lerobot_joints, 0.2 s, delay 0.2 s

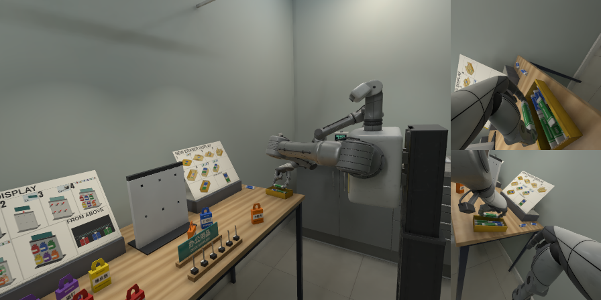R joints 46 114 -64 121 136 -25 -34, 482 -473 126, 5 20 -98, 86 49 15, 61, tips 10 -2 134, 16 104 135, 7 47 80, -11 43 71. L joints 98 -4 -96 87 58 -100 93, 543 -202 67, 12 50 -86, -98 19 -2, 41, tips 12 -12 134, 17 -90 135, 7 -49 68, -11 -47 60. Torso joints 698. Base. Camera 1 1124 553, 57 -81 -17, -82 -56 -7
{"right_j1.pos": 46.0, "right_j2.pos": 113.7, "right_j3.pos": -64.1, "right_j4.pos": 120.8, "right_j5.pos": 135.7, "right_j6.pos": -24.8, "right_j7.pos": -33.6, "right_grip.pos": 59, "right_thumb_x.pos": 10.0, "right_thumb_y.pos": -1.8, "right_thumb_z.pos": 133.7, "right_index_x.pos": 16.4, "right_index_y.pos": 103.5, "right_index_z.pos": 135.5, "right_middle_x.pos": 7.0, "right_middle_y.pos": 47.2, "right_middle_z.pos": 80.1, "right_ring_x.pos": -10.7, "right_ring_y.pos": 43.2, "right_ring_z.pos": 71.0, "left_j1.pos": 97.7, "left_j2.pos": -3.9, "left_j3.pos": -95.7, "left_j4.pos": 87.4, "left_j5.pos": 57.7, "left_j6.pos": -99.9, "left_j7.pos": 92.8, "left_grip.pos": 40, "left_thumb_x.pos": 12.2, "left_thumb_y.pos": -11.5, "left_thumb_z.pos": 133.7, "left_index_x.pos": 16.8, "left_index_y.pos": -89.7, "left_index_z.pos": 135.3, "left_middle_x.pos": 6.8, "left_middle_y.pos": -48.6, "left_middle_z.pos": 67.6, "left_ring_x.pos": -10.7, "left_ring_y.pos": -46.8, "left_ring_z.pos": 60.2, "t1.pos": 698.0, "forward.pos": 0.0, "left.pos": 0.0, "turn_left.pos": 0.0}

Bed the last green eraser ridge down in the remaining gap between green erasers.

{"right_j1.pos": 46.0, "right_j2.pos": 113.7, "right_j3.pos": -64.1, "right_j4.pos": 120.8, "right_j5.pos": 135.7, "right_j6.pos": -24.8, "right_j7.pos": -33.6, "right_grip.pos": 59, "right_thumb_x.pos": 9.7, "right_thumb_y.pos": -1.6, "right_thumb_z.pos": 134.1, "right_index_x.pos": 16.4, "right_index_y.pos": 104.0, "right_index_z.pos": 135.6, "right_middle_x.pos": 7.0, "right_middle_y.pos": 47.2, "right_middle_z.pos": 80.2, "right_ring_x.pos": -10.7, "right_ring_y.pos": 43.1, "right_ring_z.pos": 71.0, "left_j1.pos": 95.4, "left_j2.pos": -4.9, "left_j3.pos": -97.9, "left_j4.pos": 85.9, "left_j5.pos": 55.8, "left_j6.pos": -98.4, "left_j7.pos": 93.5, "left_grip.pos": 25, "left_thumb_x.pos": 11.2, "left_thumb_y.pos": -22.6, "left_thumb_z.pos": 132.9, "left_index_x.pos": 17.4, "left_index_y.pos": -79.3, "left_index_z.pos": 134.5, "left_middle_x.pos": 6.8, "left_middle_y.pos": -49.1, "left_middle_z.pos": 68.0, "left_ring_x.pos": -10.7, "left_ring_y.pos": -46.9, "left_ring_z.pos": 60.2, "t1.pos": 698.0, "forward.pos": 0.1, "left.pos": -0.1, "turn_left.pos": 0.0}
